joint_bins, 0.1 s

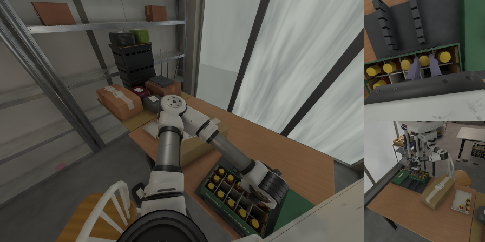R joints 13 102 103 140 112 73 -95, 319 -370 96, 14 -29 -95, -89 -45 1, 24. Torso joints 618. Base. Head -21 41. Camera 249 -29 668, 70 -26 -66, -35 -94 0

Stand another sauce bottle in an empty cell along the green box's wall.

128 128 128 128 128 128 128 78 128 128 128 128 128 128
